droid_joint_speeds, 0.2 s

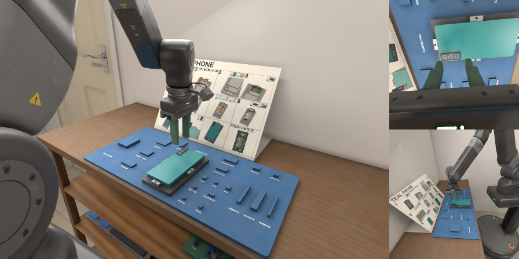R joints -18 43 94 0 42 114, 525 79 90, 0 0 -100, -99 10 0, 40. Torso joints 487. Camera 44 -223 384, 80 43 -43, 48 -88 1

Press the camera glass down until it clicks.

[-0.05, -0.34, 0.10, -0.01, 0.25, 0.06, 0.54, 0.000]
